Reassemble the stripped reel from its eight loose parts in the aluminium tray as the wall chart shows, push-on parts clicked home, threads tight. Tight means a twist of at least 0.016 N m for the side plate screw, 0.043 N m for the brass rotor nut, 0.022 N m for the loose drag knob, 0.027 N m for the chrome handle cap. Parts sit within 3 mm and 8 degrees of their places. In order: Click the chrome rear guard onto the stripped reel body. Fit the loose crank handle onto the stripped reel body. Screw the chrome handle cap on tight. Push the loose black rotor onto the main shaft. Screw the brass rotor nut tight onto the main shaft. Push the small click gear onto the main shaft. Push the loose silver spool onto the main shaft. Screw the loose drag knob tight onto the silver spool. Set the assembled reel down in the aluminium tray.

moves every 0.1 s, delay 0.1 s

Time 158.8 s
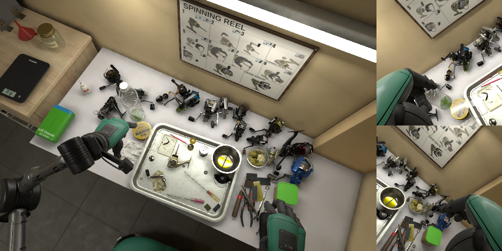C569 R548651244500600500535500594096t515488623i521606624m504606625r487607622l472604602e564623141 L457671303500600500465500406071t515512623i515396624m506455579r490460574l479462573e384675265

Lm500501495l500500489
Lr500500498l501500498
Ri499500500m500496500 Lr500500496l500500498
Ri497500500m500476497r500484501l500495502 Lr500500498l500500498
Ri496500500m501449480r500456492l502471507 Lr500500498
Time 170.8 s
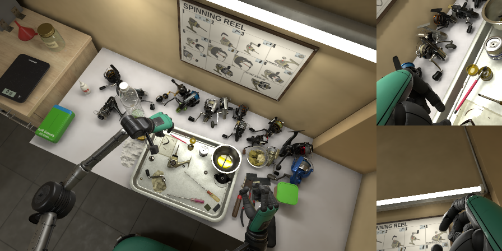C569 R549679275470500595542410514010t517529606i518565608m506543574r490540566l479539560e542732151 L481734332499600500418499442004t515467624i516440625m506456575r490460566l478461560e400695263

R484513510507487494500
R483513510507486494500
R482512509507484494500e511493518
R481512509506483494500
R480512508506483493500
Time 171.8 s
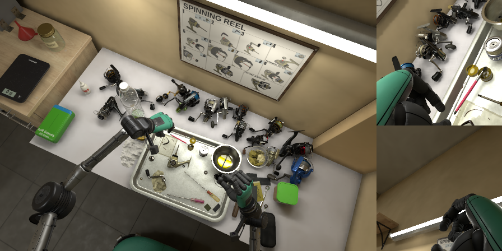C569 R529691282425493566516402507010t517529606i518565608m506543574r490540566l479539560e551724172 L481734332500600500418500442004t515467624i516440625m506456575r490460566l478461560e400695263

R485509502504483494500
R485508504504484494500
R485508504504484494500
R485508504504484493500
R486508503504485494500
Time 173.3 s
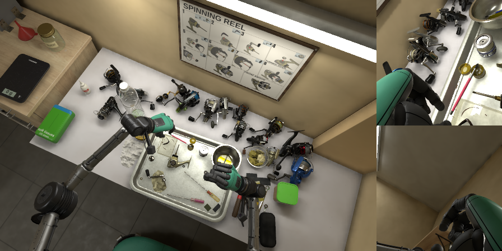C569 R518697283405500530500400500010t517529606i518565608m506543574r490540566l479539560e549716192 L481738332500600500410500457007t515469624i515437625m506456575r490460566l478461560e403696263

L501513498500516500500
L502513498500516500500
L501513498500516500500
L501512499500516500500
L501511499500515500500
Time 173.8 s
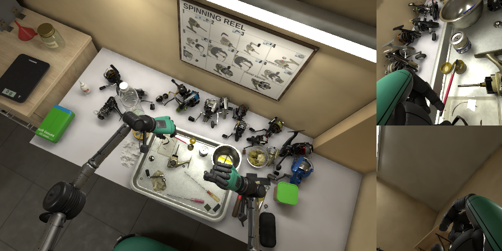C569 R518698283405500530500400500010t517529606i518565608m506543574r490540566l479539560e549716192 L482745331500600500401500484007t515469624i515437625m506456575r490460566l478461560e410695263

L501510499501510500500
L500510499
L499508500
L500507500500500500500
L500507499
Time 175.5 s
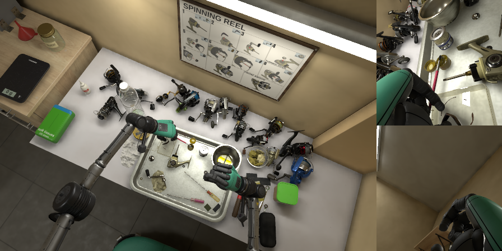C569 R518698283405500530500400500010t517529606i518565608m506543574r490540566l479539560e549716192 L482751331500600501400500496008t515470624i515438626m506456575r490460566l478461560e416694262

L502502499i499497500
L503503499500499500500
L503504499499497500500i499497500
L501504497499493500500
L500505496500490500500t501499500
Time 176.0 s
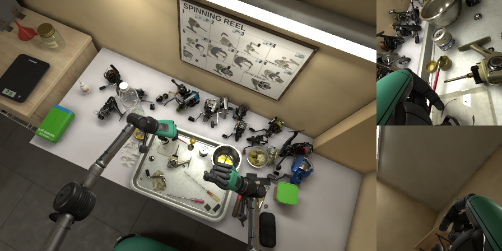C569 R518697283405500530500400500010t517529606i518565608m506543574r490540566l479539560e549716192 L483752331500600500400500492009t514471624i515436625m506456575r490460566l478461560e415695262

L499506495500490500500i500498501e479511498
L499506494500489500500t502495499i500503499m500500499r500500499l500500499
L499506493499487500500t503489497i502511497m500500497r500500497l500500497
L499506492499485500500t503485495i503516495l501500497
L499505492499485500500m500500497r500500497
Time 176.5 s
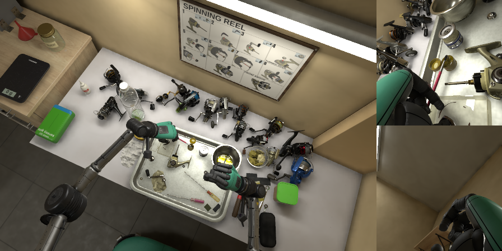C569 R518698283405500530500400500010t517529606i518565608m506543574r490540566l479539560e549716192 L483752328500600501404500473000t514463622i516442624m506456573r490460565l478461558e405700261

L499504494500486500500t502494499i501505499m500500497r500500497l501499498
L497503498500487500500t501498500i500502500m500500497r500500497l501500498
L496503501499489500500t501500501i500500501m500500497r500500497l500500498
L495503503499490501500t500502501i499498501m500500497r500500497l500500498
L495504503500492501500t500502501m500500497l500500498
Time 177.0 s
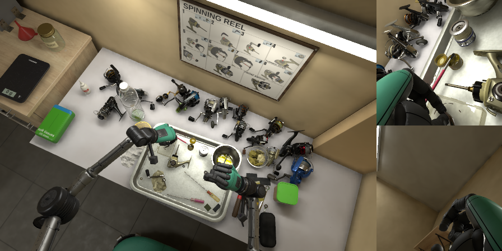C569 R518697283405500530500400500010t517529606i518565608m506543574r490540566l479539560e549716192 L483752327501600500412501453000t515460622i517445623m506456568r490460560l479460555e400702260

Lt499502501i499498501r500499499l500499499
Lt499503501i499497501m500500501r499498501l500499500
L498504501m500500502r499499502l500500502
Lt499504501m500500503r500500503
Li499496501
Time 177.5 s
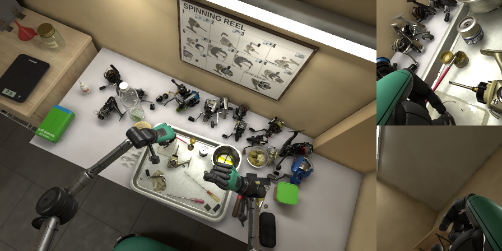C569 R518697283405500530500400500010t517529606i518565608m506543574r490540566l479539560e549716192 L482752328500600501415501448000t516461623i516444624m507456568r490459560l478460555e399702260

L498503500t499505501i499495501m500500502r500500502l500500502
Lt499508502i499493502m500500502r500500502
L498502500t500510502i499492502m500500502r500500502
L499501500t500509501i499492501m500500502r500500502l500500502
L499501500t500509501i499492501m500500502r500500502
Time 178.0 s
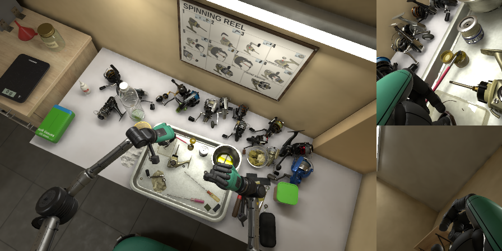C569 R518697283405500530500400500010t517529606i518565608m506543574r490540566l479539560e549716192 L482752328500600501415500448004t515467624i516440625m507456571r490459564l478460557e399702260

L499500500t500507501i499493501m500500502
L499495500r500501501
L499490500m500500502l501501501
L500490501t500499500i500499500r500500501
L500495500t500498500i500502500
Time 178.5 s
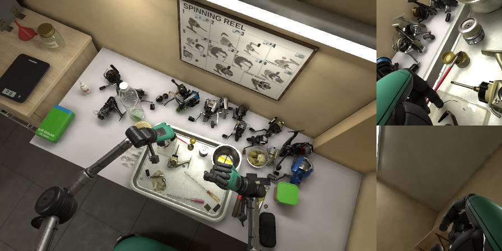C569 R518698283405500530500400500010t517529606i518565608m506543574r490540566l479539560e549716192 L481749328500600501415500448016t515475625i515432626m507456574r490460566l478460559e398701260

Lt500497500
hold
Li500501499
L499500500500498500500t499497499i500504499
L499501501500496500500t501489497i502512497m500501499r500500499l500500499
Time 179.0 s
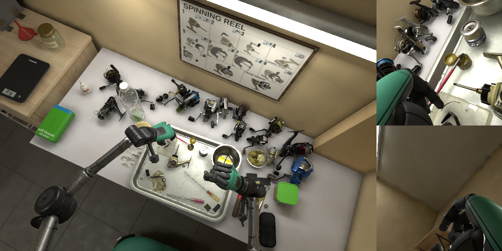C569 R518698283405500530500400500010t517529606i518565608m506543574r490540566l479539560e549716192 L482749328500600501415500448011t515472625i515434625m507456574r490460566l479461559e398701260

L498501503500495500500t500497500i500502500m500501500r500500499l500500501
L498501503500495500500t500496499i500503499l501500500
L498501503500494500500t501484494i502515494m500500498r500500498l500500498
L498501503500494500500t500498500i500501500m499500500r500500501l500500499
L498502502500495500500t501489496i502510496m500500498r500500499l500500499
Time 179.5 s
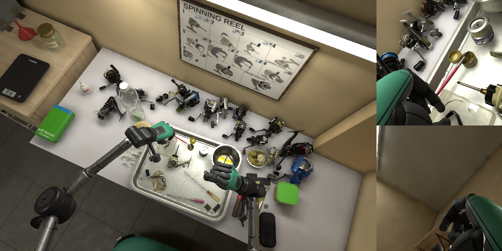C569 R518698283405500530500400500010t517529606i518565608m506543574r490540566l479539560e549716192 L481750329500600500420500440000t516459621i517448622m507457573r490460565l479461558e398702260

L499504501t499508503i498492503m500500501r500500501l500500502
L499506500i499493503l500500501
L500506500
L500506500
L500507500
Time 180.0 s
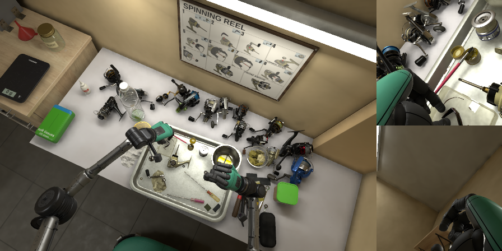C569 R518698283405500530500400500010t517529606i518565608m506543574r490540566l479539560e549716192 L480752330500600501422500438003t515466624i516440625m507457574r490460566l479461559e399702259

L500508499
Li499498500
Lt501501500
L499508500i499498500
Li499498500
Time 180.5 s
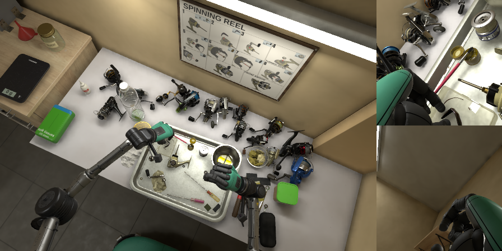C569 R518697283405500530500400500010t517529606i518565608m506543574r490540566l479539560e549716192 L480752330500600501422501438003t514467624i516440625m507457574r490460566l479461559e399703259

R500500501 L499507500
L499503500t502501501i499497501
L499500499i500498500
L500499498t501496499i500504499m500500499r500500499
L501499497t501491497i501509497m500500497r500500497l501500497
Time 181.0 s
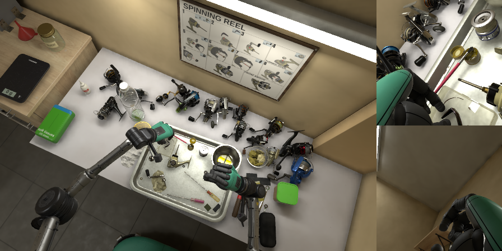C569 R518698283405500530500400500010t517529606i518565608m506543574r490540566l479539560e549716192 L480752330500600500422500438004t515467624i516439625m507457574r490460566l479461559e398703259

Lt500501500i500499501m499500500r500500501l501500500
Lm500500501l500500501
Lm500500502r500500502
Lt500498501i500504501
Lt500495500
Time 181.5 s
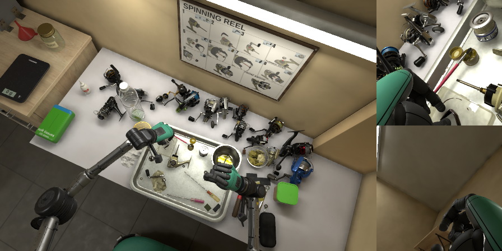C569 R518698283405500530500400500010t517529606i518565608m506543574r490540566l479539560e549716192 L481752329500600501422500438004t515467624i516439626m506457574r490460566l479461560e398703259

L500500499i501507499
Lt500495500i501507499
Lt500496500
Lt500496500
L500500500t500497499i501505499
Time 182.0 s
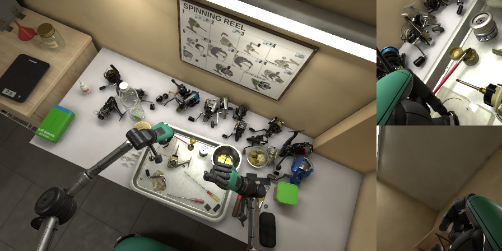C569 R518698283405500530500400500010t517529606i518565608m506543574r490540566l479539560e549716192 L481752329500600501422500438000t515461625i516447626m506457574r490460566l478461560e398703259

Lt501493497i502509497m500500498r500500498l501500498
Lt501491496i502511496m500500497r500500497
Lm500500497l501500497
Lt501489496i501510496m500500497r500500497
Lm500500497r500500497l501500497
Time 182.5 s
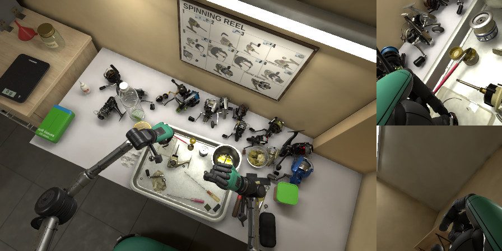C569 R518698283405500530500400500010t517529606i518565608m506543574r490540566l479539560e549716192 L481752329500600501422500438000t515460624i517449625m506457571r490460563l479461557e398703259

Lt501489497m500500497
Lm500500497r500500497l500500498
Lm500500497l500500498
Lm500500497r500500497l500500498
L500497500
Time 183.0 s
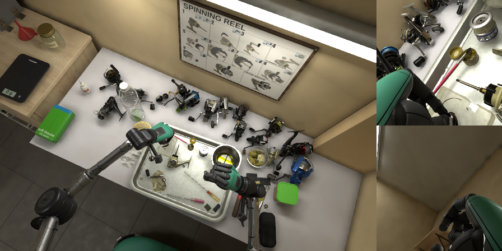C569 R518698283405500530500400500010t517529606i518565608m506543574r490540566l479539560e549716192 L481752329500600501422500438000t515460624i517448626m506456566r491460559l479461554e398703259

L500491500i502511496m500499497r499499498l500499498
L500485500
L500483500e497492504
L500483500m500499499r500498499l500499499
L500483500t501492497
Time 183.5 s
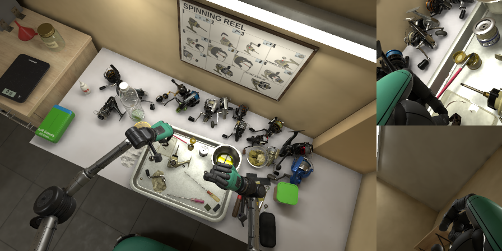C569 R518698283405500530500400500010t517529606i518565608m506543574r490540566l479539560e549716192 L481746329500600501422500438000t515458624i517450625m506455563r490459557l479460551e397700261

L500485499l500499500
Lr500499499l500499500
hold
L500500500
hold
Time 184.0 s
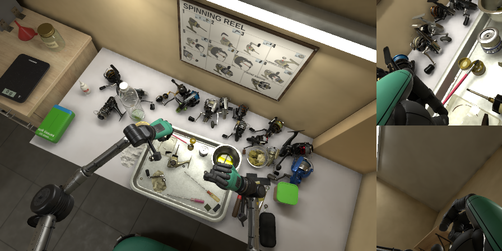C569 R518698283405500530500400500010t517529606i518565608m506543574r490540566l479539560e549716192 L481742329500600501422500438000t514459624i517450625m506455562r490457556l478458551e397699261

Lt502494498i501506498r499499499l500500499
Lt501499499i500499500
Lt500514502i498483503m500501502r500500501l501500500
Lt500528503i498461502m500502506r500500503l500501501
Lt501543501i498450498m500500506r500502507l501501503
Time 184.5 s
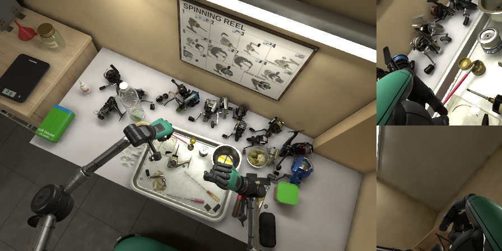C569 R518698283405500530500400500010t517529606i518565608m506543574r490540566l479539560e549716192 L481742329500600501422500438003t514466625i516440627m506455564r490457556l478458550e397699261

Lt501538498m500501508l501502507
Li500480495m500500506l501502505
Lt500513497m500501505r500500502l500501503
Li501498499r500500502l500500502
Lr500500502
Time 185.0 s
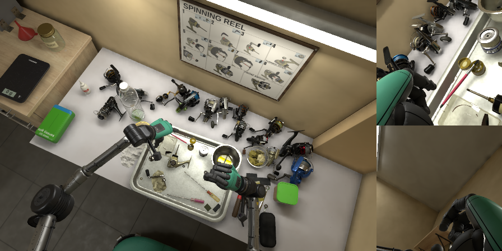C569 R518698283405500530500400500010t517529606i518565608m506543574r490540566l479539560e549716192 L481742329500600501422500438069t515510624i515396624m506457574r490459563l478461556e397699261

Ri500500501 Lr500500502
Rt501497505i499505507m500500505 Ll500500502
Rt500485515i498518516m499506525 Lr500501501
Rt500473518i503531516m498530545 Lr500501501
Rt500465511i506533508m499554543
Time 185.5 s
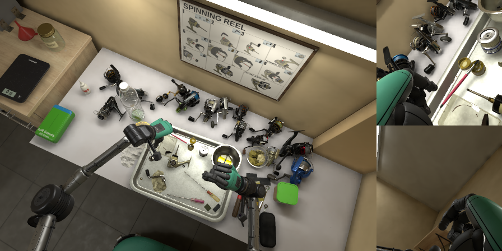C569 R518698283405500530500400500026t518520617i516578621m505544591r490540566l479539560e549716192 L481742329500600501422500438069t515512623i515399625m506457574r490459565l478461559e397699261

Rt499473502i503519500m501551524 Ll501500500
Rt497486498i504509498m501533505
Rt497494499m502516500
Rm501508500
Ri501503499
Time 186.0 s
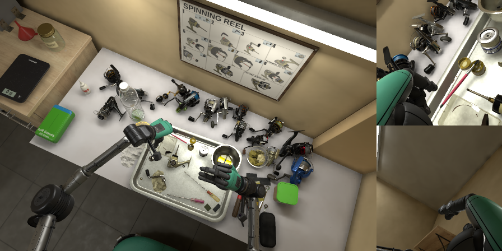C569 R518698283405500530500400500096t515488623i523603625m506604625r490540566l479539560e549716192 L481742329500600501422500438069t515512623i515399625m506457574r490460566l479461559e397699261

R500499501500503501500t500503501i501500500m500498500 L499499499499498499500t500491501i499504500
R502497505500509502500t500503501 L498498497498494496500t500485501i499509500
R503496508501515504500 L497498494497491494500t500485499i500509500
R503494510501517505500 L497497492496489493500t500488494
R502494510501518505500 L496497493496488493500t500488487i500507491
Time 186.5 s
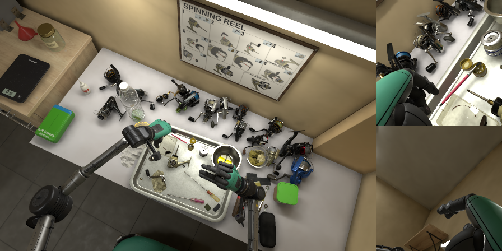C569 R519697286410497543503400499096t515490624i524601626m506603625r490540566l479539560e549720188 L480741327505600498428502431049t515497623i515409626m506457574r490460566l479461559e394701260

R502494510501518505500 L496497494496488492500t501489485i500510485
R503495510500518505500 L497498493496488492500t501491488i501511483
R504496509498516504500 L497497493496489492500t501490494i501509490
R504498509496516503500 L497498492496489493500t500497498i501509496
R504498509496515503500 L496498493496488493500t500495499i500503499
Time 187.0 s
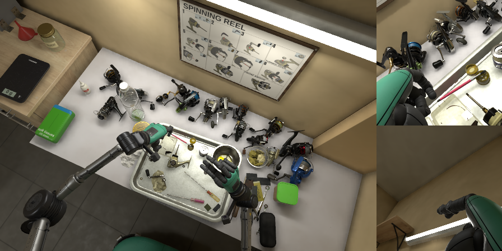C569 R522694292426492567510400499096t515491624i524601626m506603625r490540566l479539560e545726181 L479740324520598493444506417024t516480607i516424608m506457574r490460566l479461559e388704256

R504498509496515503500 L496498493496488493500t500498500i500504500
R504497509496515502500 L496498493496489493500i500502500
R504498509495515502500 L497498492496489493500t500499500
R503500508494514501500 L497498492496489493500i500503499m500500499
R503501507492513500500 L497498492496488493500i500500499m500499500e490505493
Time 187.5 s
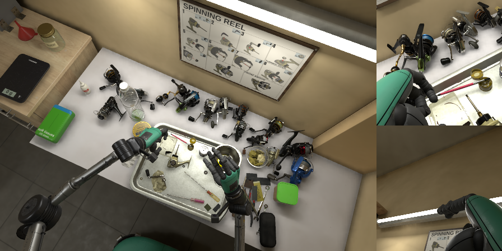C569 R524694298446496584514401504096t515491624i524601626m506603625r490540566l479539560e540730176 L478739320533594492462506407019t516477607i517429608m506457574r490460566l479461559e383708253

R503502507491512499500 L496498493496488493500
R503502507491511499500 L497498492496489493500i500499500m500500501
R503502507492511500500 L497498492496489492500
R502503507490511499500 L497498493496488492500
R501505507486510497500 L497500493496488493500
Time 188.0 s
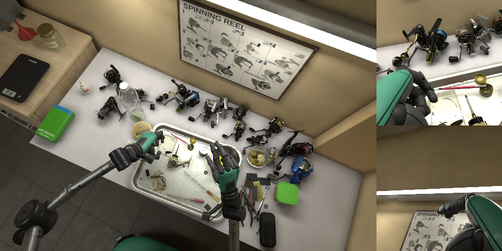C569 R527696302464510593515402516096t515491624i524601626m506603625r490540566l479539560e538732173 L477738316547588494483503402019t516477606i517430607m506457575r490460566l479461559e379711249

R501506507483510495500 L498501494497490494500
R501508507482509495500 L499502496
R499509506483508495500 L499504498
R498509504484504495500 L499505499
R497509502485501494500 L500506499
